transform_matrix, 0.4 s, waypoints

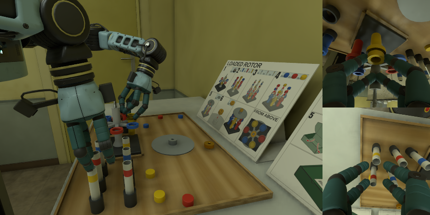R 393 -324 129, 14 2 -99, -13 99 0, 24, tips 19 -20 131, 19 20 131, -19 20 131, -19 -20 131. L 455 -66 123, -46 -25 -85, 51 -86 -2, 24, tips 18 19 131, 19 -21 131, -19 -6 126, -19 6 126. Base. Camera 449 -638 301, 19 94 -28, 98 -21 -3
right matrix: -0.981 -0.135 0.137 0.393 -0.133 0.991 0.021 -0.324 -0.139 0.003 -0.990 0.129; gripper: 0.024; thumb: 0.019 -0.020 0.131; index: 0.019 0.020 0.131; middle: -0.019 0.020 0.131; ring: -0.019 -0.020 0.131
left matrix: 0.727 0.505 -0.464 0.455 0.437 -0.863 -0.254 -0.066 -0.529 -0.019 -0.849 0.123; gripper: 0.024; thumb: 0.018 0.019 0.131; index: 0.019 -0.021 0.131; middle: -0.019 -0.006 0.126; ring: -0.019 0.006 0.126
base: 0.000 0.000 0.000

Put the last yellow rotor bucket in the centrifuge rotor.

right matrix: -0.981 -0.135 0.137 0.393 -0.133 0.991 0.021 -0.324 -0.139 0.002 -0.990 0.129
left matrix: 0.729 0.506 -0.462 0.455 0.438 -0.863 -0.254 -0.065 -0.527 -0.017 -0.850 0.121; gripper: 0.009; thumb: 0.019 0.006 0.127; index: 0.019 0.001 0.122; middle: -0.019 -0.002 0.124; ring: -0.019 0.002 0.124
